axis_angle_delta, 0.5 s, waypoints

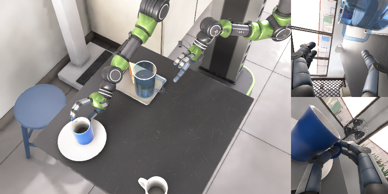R 888 -274 82, 96 -28 3, -19 -56 81, 1, tips 0 -8 144, 12 9 146, -12 11 146. L 509 -19 148, 98 -12 -12, -14 -10 -99, 117, tips 0 68 146, 12 -67 146, -12 -67 147. Camera 1285 346 1212, -46 -32 -83, -54 84 -2

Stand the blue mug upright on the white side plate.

right position: -2.2 -0.4 0.4; rotation: -0.07 0.99 -0.12 0.2; gripper: 2.1; thumb: 0.0 -1.4 0.0; index: 0.0 1.1 0.0; middle: 0.0 1.0 0.0
left position: 0.0 0.0 0.0; gripper: 11.7; thumb: 0.0 0.0 0.0; index: 0.0 0.0 0.0; middle: 0.0 -0.1 0.0
